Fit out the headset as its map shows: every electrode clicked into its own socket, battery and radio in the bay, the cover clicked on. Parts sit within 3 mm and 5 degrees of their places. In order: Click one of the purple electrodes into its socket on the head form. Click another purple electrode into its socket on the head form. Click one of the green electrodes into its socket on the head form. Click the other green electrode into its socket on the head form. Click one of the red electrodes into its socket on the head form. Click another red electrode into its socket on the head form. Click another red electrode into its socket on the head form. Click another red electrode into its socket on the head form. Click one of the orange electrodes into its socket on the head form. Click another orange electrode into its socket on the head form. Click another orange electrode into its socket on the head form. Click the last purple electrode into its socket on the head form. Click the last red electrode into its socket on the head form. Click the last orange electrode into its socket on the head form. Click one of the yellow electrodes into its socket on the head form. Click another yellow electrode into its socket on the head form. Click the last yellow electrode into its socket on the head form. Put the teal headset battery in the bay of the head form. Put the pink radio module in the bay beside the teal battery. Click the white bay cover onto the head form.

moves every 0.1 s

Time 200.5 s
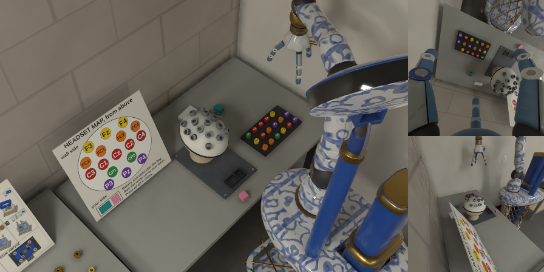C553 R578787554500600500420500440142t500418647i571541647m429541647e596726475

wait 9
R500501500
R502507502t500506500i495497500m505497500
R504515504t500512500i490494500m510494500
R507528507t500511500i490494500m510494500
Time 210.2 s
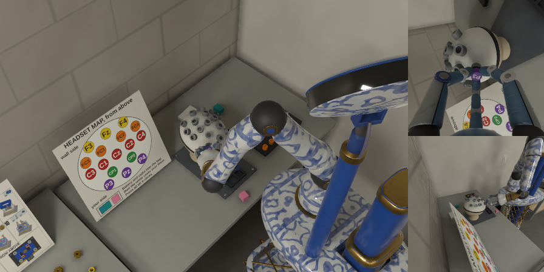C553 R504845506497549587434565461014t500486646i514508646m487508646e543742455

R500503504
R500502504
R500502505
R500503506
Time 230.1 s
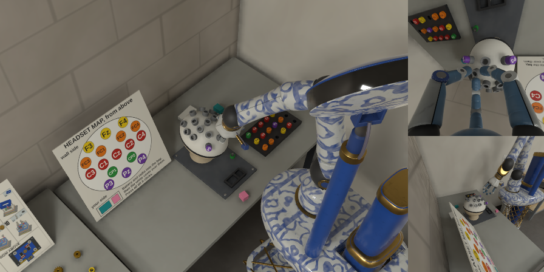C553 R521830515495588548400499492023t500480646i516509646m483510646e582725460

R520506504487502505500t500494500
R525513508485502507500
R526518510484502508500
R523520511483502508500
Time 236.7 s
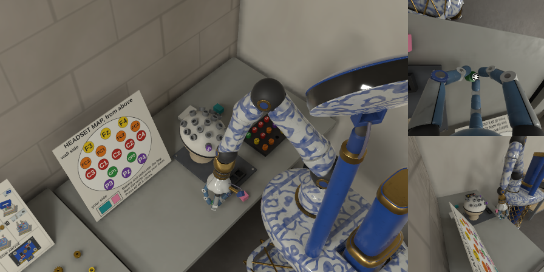C553 R506881467484596478411476460018t500481646i512507644m484509646e544745474

R467501465513490498500i498498499m505494497
R466501466513490497500t500507497i497498499m506493497
R466502466514490497500
R466503467514490497500
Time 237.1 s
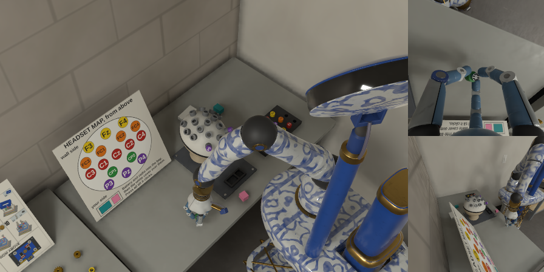C553 R493882454490599492417488446017t500481646i511506644m484509646e537750443

R466504467513489498500m507492496e496529435
R470506470512490498500t500506498i500499500m506493497e498531444
R476508475511491498500t500506497i499498499m506492496e499530457
R484509484509493499500m507492496e498524472
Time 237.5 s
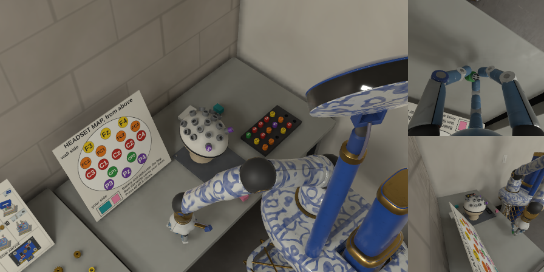C553 R479885440495599512427505432018t500481646i511506645m484509647e535762419

R492510493t500507497i498498498
R498508498502499500500i498499499
R500504500t500505498i501500500m504495497
hold
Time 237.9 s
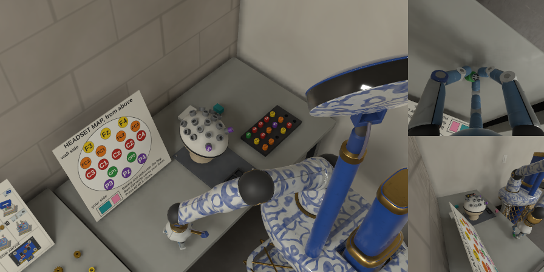C553 R476888438496599517429509430018t500481646i511506644m484509647e534767415

hold
hold
Ri498499499m506494497
hold
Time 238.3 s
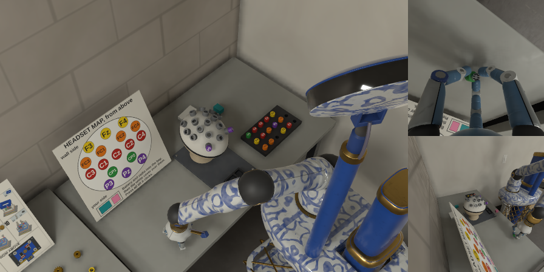C553 R476888438495599516429508430018t500481646i512506645m484509646e534767415

Rt500506498i499500500m505494498
hold
R500500500501500501500i499500500m505493497
R500501500504500501500i498499499
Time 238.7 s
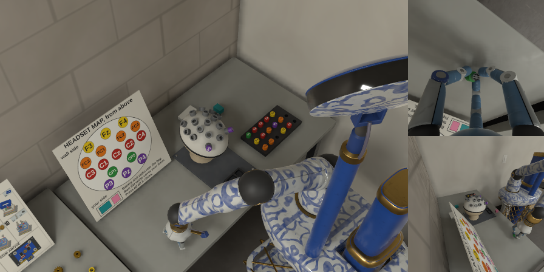C553 R476888438495598517429508430018t500482646i512507645m484510647e534767415

R500502499505500501500m506493496
R500502499t500506497
R500502501
R501502501i498498499
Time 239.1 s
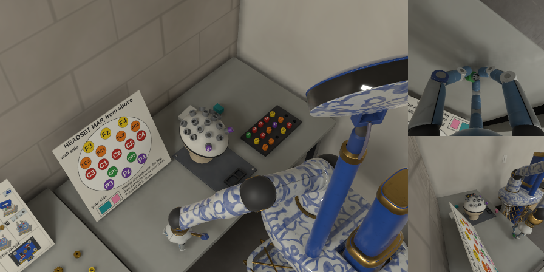C553 R476889439494598521429511430018t500482646i511507645m484510646e535769412

R501502500
R500502500
R500502500
R500502500
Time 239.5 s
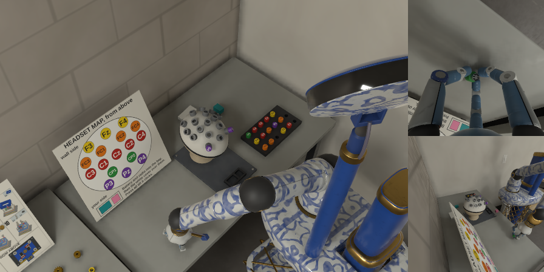C553 R476890438494598521429511430017t500482646i511506644m484509646e535770412

R500502500
R500502500
R500499500t500505499i500499500m504494498
hold
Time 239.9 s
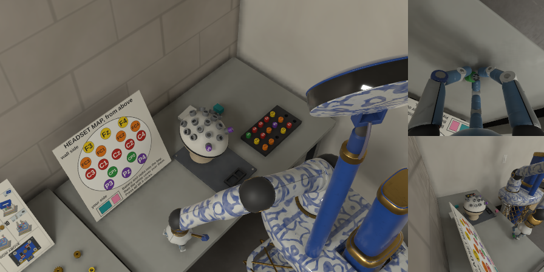C553 R476890438494598521429511430018t500481646i512506645m484509646e535770412

Rt500506498m505494498
hold
hold
hold
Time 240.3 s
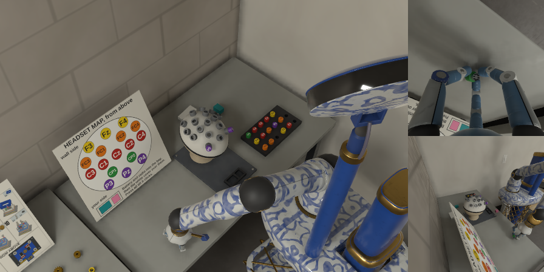C553 R476890438494598521429511430018t500482646i512506645m484510647e535770412

Rt500503499m503497499
R500499500t500501500i499500500m500499500
Rt500499500i501500500m499500500
R500499500t500498500i502501500m498500500
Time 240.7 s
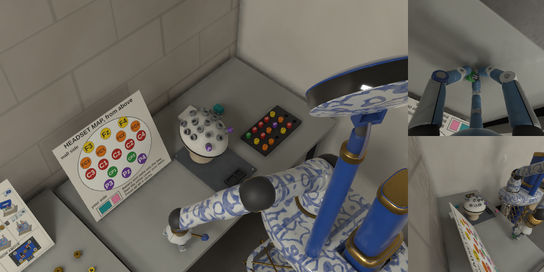C553 R476890438494598521429511430019t500481647i512506645m483511648e535770412

R500498500t500498500i503501500m498501500
Rt500497499i503502500m498501499
R501498501t500496500i506504501m497502500
R500497501t500497500i506504501m497501499
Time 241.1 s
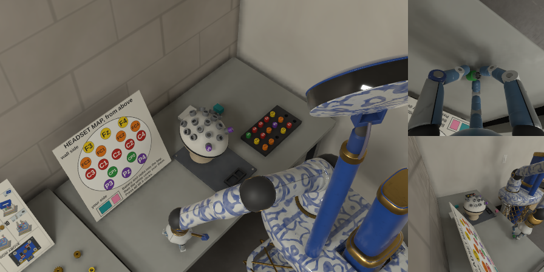C553 R476889438494598521429511430026t500477646i516508645m480512647e535769412

R500491500
R500485500i503502501
R500489500
hold
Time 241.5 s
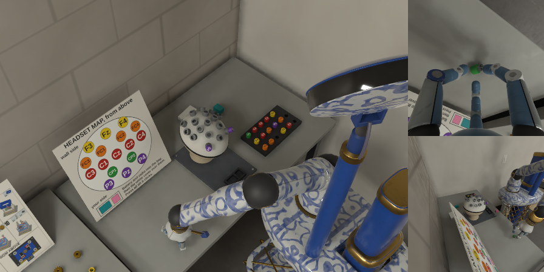C553 R476885439494598521429511430032t500476647i521511646m478512646e537766412

hold
R501500500
hold
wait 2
R500493500t500501500i499500500
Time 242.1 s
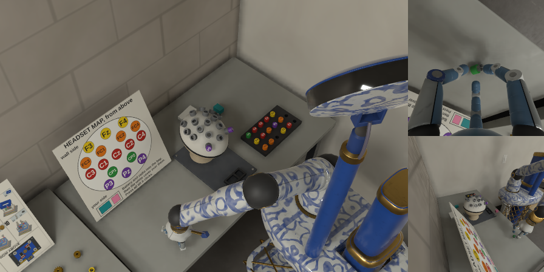C553 R476885438494598521429511430033t500476647i521512646m478512646e537766412

R500487500499500500500t500504498i495497498m505498498
R500487502494500498500t500502500i498499500m501499500
R499490504488501497500t500501500i499499500m501499500
R499494506484501496500t500504499i496498498m504498499
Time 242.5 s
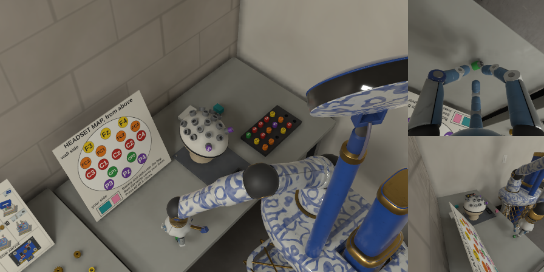C553 R476880439496599512429506430028t500478646i518510646m480511646e536761419

R500497506482501495500t500499500i500501500m500501500
R499499506482501495500t500502499i496498499m503498499
R498500506481501495500t500498501i502501501m499500501e486501539
R498500506481500496500t500502500i499499500m502499500
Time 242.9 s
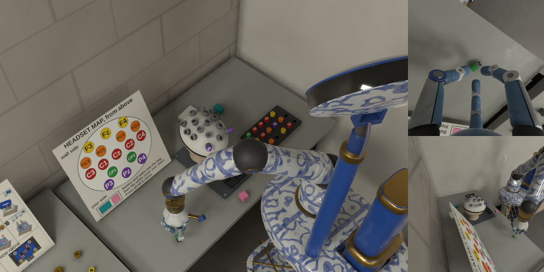C553 R476879440503599486428492431024t500479646i516509645m482510645e530759437

R498501506481501496500t500499501i503502501m499501501
R499502506481501495500
R499503506481501495500i502501501
R499503506481501496500
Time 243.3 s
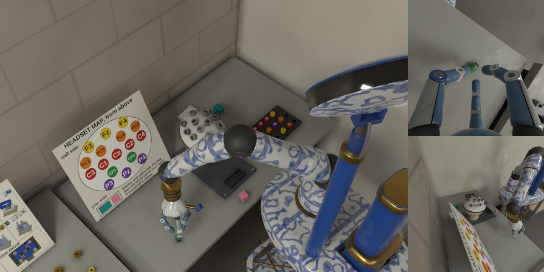C553 R476879442508593463427480435026t500479646i518511646m482511646e525764453

R499503506481501496500
R499503506481501495500
R499503505481501495500
R499504505481501496500
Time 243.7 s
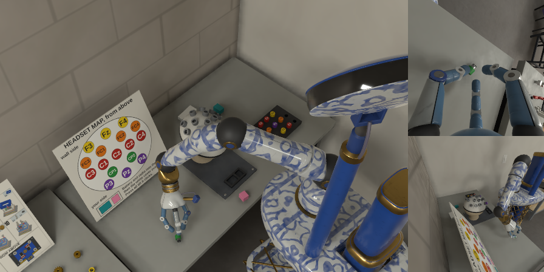C553 R475880444514576436424467444027t500479647i519511647m482511646e520774467

R499504505481501496500
R499505505482501496500e493536524
R500507505482501496500e495538521
R500510504484501496500
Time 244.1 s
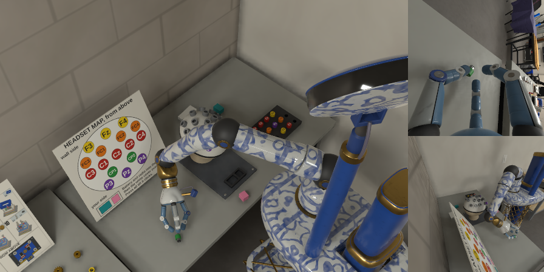C553 R475881446517555418421458456027t500479647i519511647m482511646e518789478

R500512503487501497500
R500512501491501498500
R500511500
R500507500499500500500
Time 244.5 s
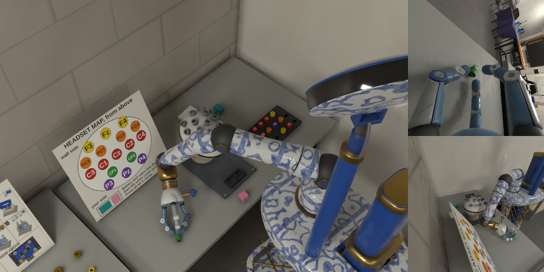C553 R475886446518543411419455462027t500479647i519511647m482511646e517801483

hold
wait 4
R501500500
hold
hold
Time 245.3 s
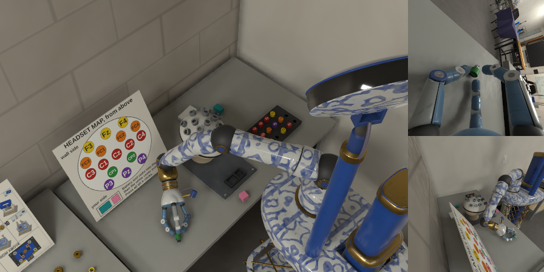C553 R475887446518543411419455462027t500479647i519511647m482511646e517802483

hold
R500500498
R500500495
R500499494
R500499494
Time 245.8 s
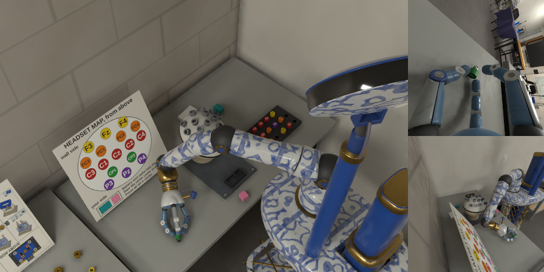C553 R475887445518543411419455462027t500479647i519511647m482511646e517801482

R500500494
R499500494
R499500496
R500501498
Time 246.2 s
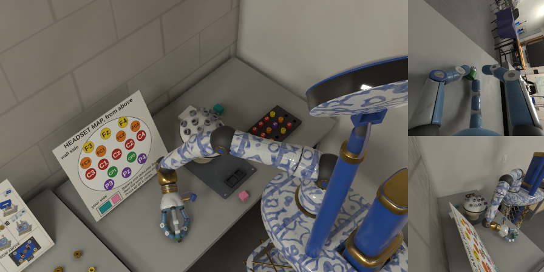C553 R474887442518543411419455462027t500479647i519511647m482511646e517801481

hold
R500502500
R500502500
R501502500
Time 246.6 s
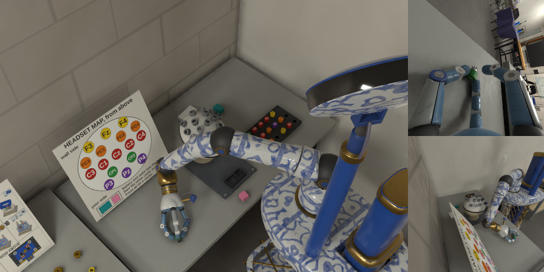C553 R474888442518543411419455462027t500479647i519511647m482511646e517802481

R501502500
R500502500
R500502500
R500503500
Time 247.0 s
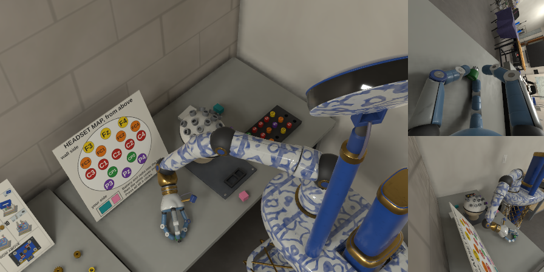C553 R474888442518543411419455462026t500479646i519511647m483511646e517803481

R500499500m498499501
Rm497499501
Rm497499501
hold
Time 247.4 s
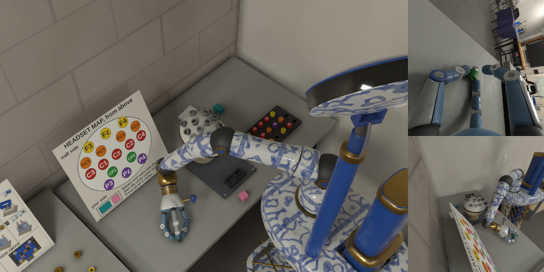C553 R474888442518543411419455462027t500479646i519511647m482511647e517802481

hold
hold
Rt500504500i496498500m503497500
Rt500510500i491495500m509494500
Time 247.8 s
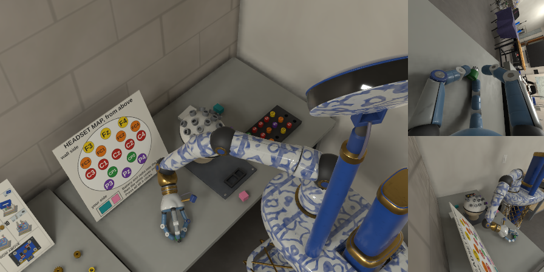C553 R474888442518543411419455462024t500480647i517510647m483510647e517802481

R501501500t500502499i497498499m503498499
Rt500502498i498499498m504497497
R500500500i500500498m503495496
Rt500507498i496498498m506494497
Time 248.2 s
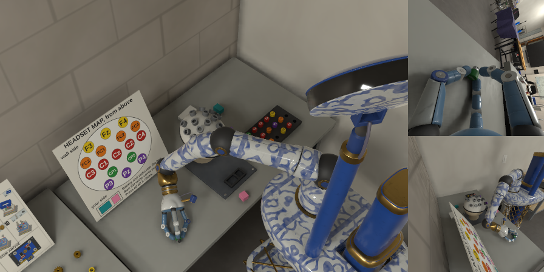C553 R475888442518543411419455462019t500481646i513508645m485510646e517803481

Ri496498499m505494498
hold
R500500500
Rm506493497
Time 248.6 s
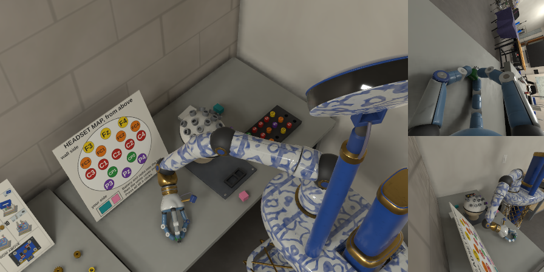C553 R474888442518543411419455462016t500482647i510506644m485511647e517803481

Rm506492497
Ri499499500
hold
Rt500507497
hold
R500497500m506491496
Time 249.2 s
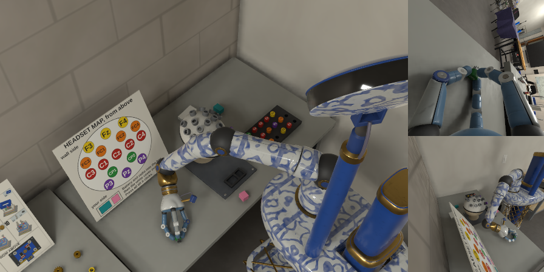C553 R474888442518543411419455462015t500482647i509505644m485511647e517803481

R500490500i499499499
R500482500502500501500
R500475499508500502500
R501475499514500503500t500508497i498500500m507490496
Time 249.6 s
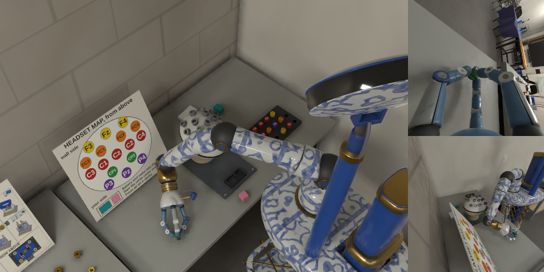C553 R474883442517545413420455461015t500482647i509505644m485510647e517793480

R501481499517500504500i498499499m508490495
R501488498519499505500
R501494497519499505500m507490495
R501497496519500504500
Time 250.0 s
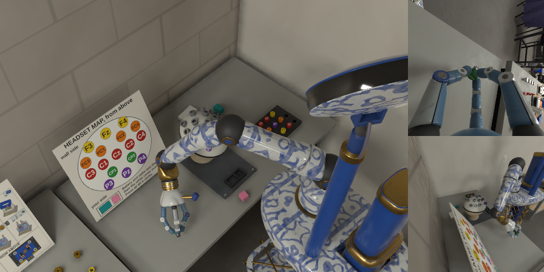C553 R475877441513570430423463449014t500482647i508505644m485510647e521774470

R501499497519500504500
R501499496519500505500e509476466
R502500496519499505500
R502500496520499505500
